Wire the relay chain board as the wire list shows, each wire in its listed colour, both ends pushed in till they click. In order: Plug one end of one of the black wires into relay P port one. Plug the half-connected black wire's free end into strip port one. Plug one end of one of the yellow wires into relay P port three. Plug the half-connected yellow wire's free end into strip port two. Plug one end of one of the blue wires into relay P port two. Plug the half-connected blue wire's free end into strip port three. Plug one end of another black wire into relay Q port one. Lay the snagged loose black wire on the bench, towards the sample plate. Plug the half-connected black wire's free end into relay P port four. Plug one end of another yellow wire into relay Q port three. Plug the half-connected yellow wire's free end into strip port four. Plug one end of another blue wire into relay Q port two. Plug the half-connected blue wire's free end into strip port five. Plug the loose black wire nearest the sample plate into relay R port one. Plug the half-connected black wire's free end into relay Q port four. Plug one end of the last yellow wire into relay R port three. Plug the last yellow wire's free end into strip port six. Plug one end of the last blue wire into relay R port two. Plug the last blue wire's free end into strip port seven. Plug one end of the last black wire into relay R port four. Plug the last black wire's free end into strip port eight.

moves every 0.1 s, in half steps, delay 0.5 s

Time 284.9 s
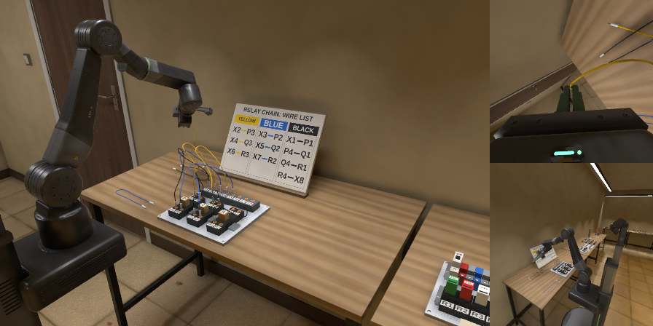C523 R424609625465566567511574434005e388515532

R486456476479458461500
R485454474479458461500
R483450473478460459500
R482448471477462460500
R481442469475464461500
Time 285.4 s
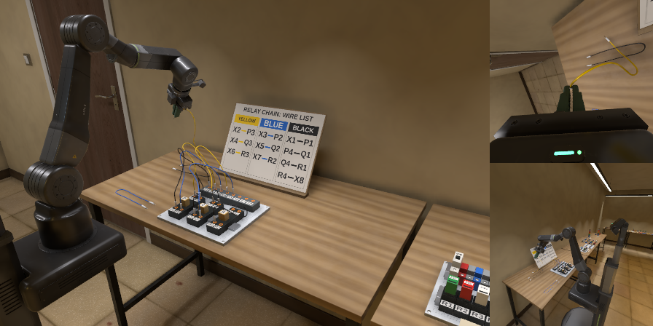C523 R421598619470586542562551440005e380512530

R483442468477468465500
R488462479485480478500
hold
R501500497
hold
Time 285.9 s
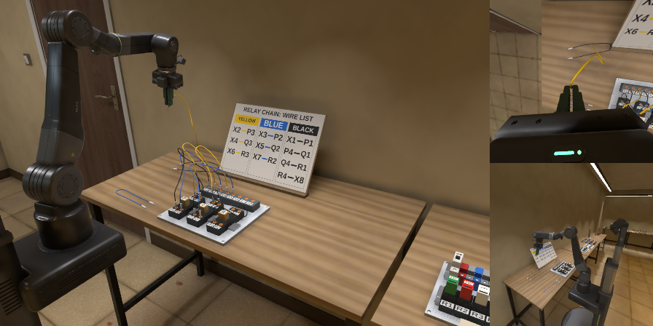C523 R416584612494599515592511463005e370509527

hold
hold
hold
R500500496
hold
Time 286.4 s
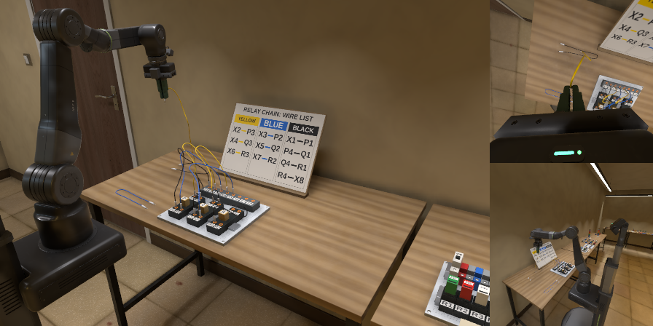C523 R415579610503600508596500471005e367508525

hold
hold
hold
hold
hold
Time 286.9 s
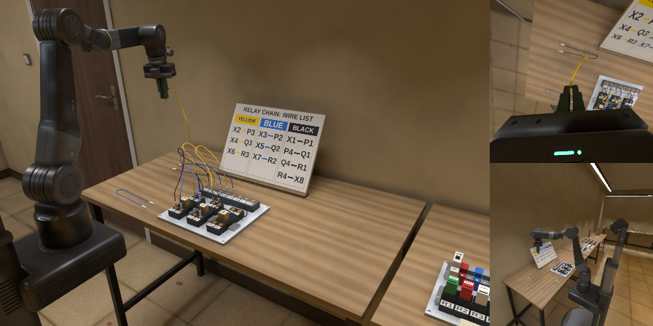C523 R415580609503600508596500471005e367508525

hold
hold
hold
hold
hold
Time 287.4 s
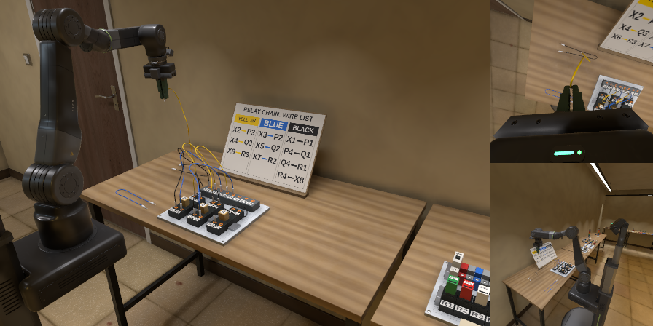C523 R415580609503600508596500471005e367508525

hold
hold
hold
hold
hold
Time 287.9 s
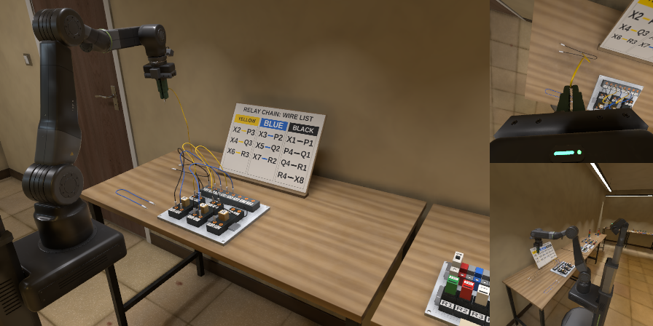C523 R415580609503600508596500471005e367508525

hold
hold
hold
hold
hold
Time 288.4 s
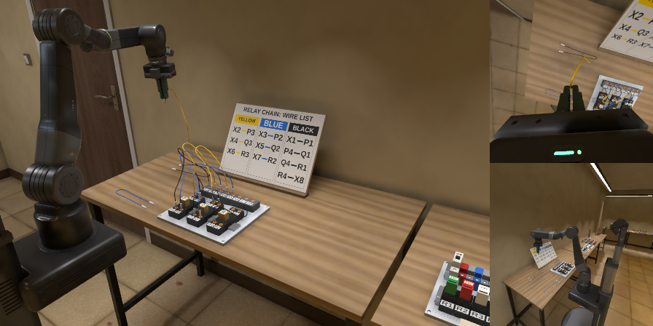C523 R415580609503600508596500471005e367508525

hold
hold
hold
R503470492505500497500
R507440486514500496500
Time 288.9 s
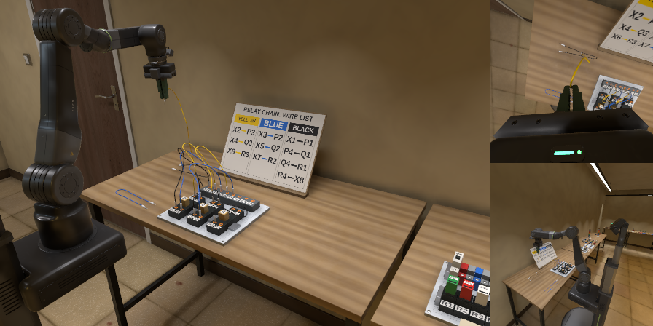C523 R415580609503600508596500471005e367508525

R511410477521498492500
R517394474524496491500
R525386464523496489500
R536388450523498489500
R548402433519500489500
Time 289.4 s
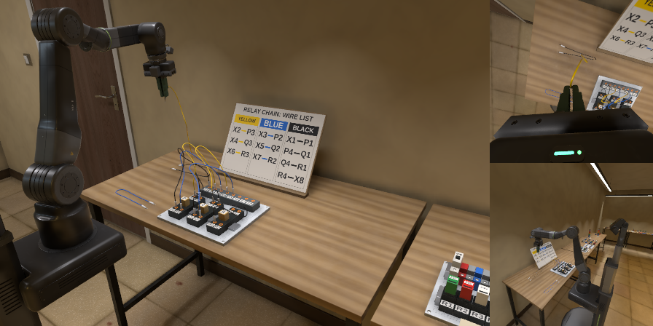C523 R416574608504599513596500471005e366506521

R558420417515504489500
R566446407508506489500
R572466400505510491500
R576484395501512493500
R576494393497512495500
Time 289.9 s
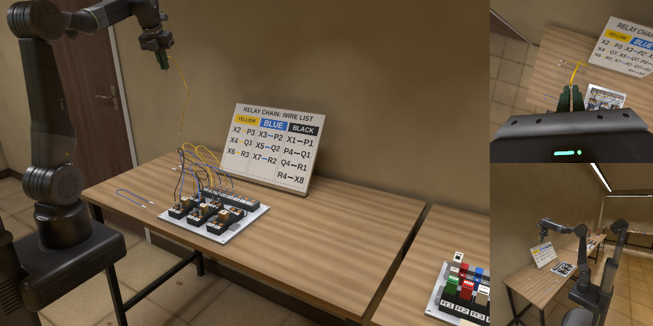C523 R424545597513593533596496472005e361502504

R576498393495512494500
R577496392497512493500
R577496392497512493500
R577496392497510493500
R576498395495510494500
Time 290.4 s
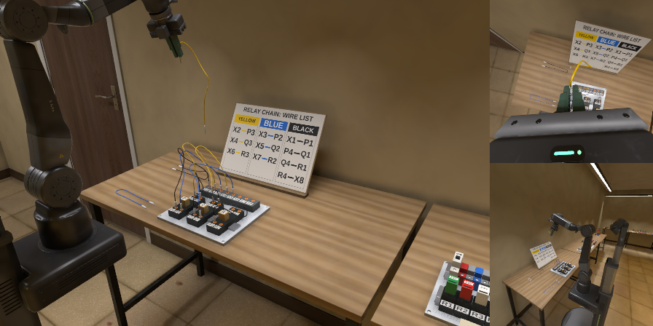C523 R444536570522591536593491464005e358501494

R576498393495510494500
R577498392495510494500
R577496392495508494500
R578496394495508494500
R578496394494506492500
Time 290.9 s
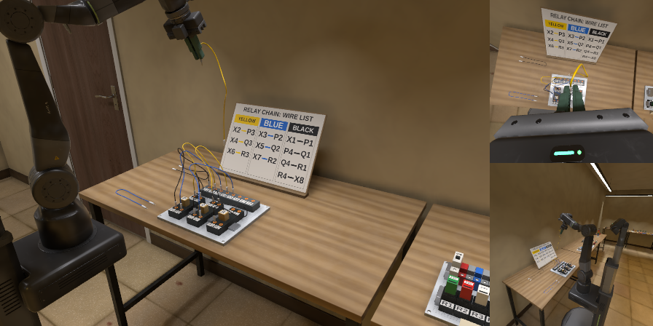C523 R464535541531590531588485456005e360501493

R576498395495506489500
R576498395495504489500
R576500393494504492500
R576506395492502493500
R571528402494500496500
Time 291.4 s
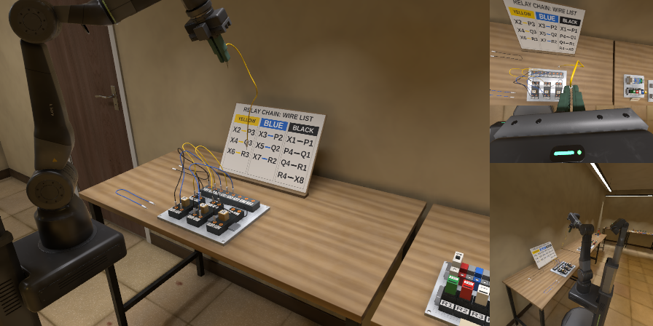C523 R485534512538589525584478451005e372503494

R563554413494498501500
R546588434495494509500
R528610460497490517500
R508624485497486521500
R498628501498484523500
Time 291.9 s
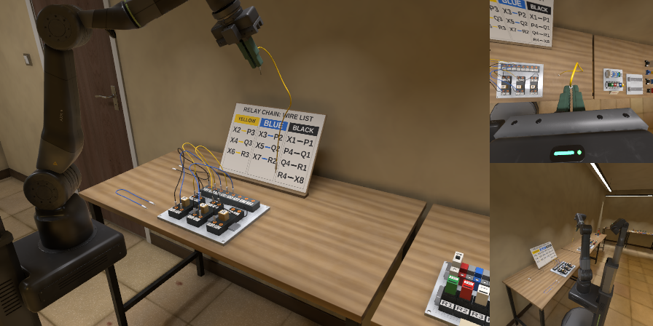C523 R506537483544587520582470450005e391507489

R493628508500484524500
R492628511503484525500
R492620511502486523500
R491612509502488519500
R487604515504494509500
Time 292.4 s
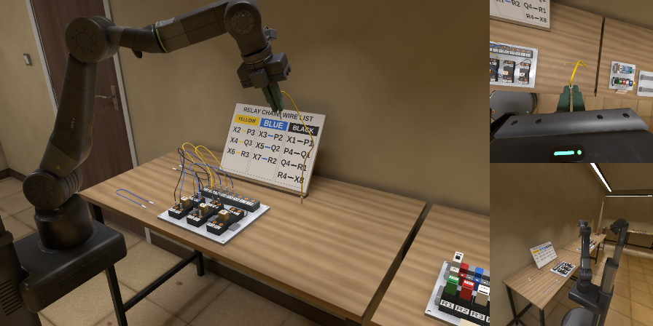C523 R513566473528594521590482460005e407515485

R483600521509498500500
R473598533514500496500
R465598543515500495500
R457590558517500494500
R450580568517500494500
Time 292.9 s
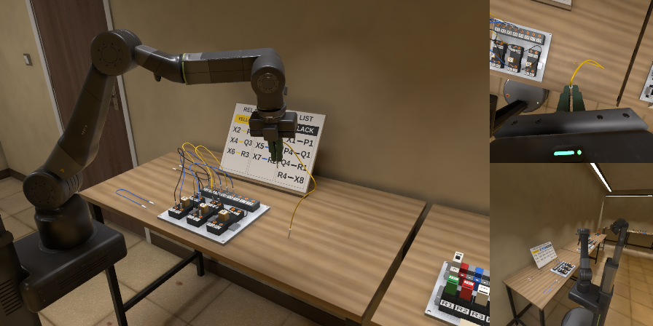C523 R512599476508596526596500471005e419522484

R443570576517500494500
R439562582517500494500
R437550587518500496500
R436542588516500497500
R437534587512500497500
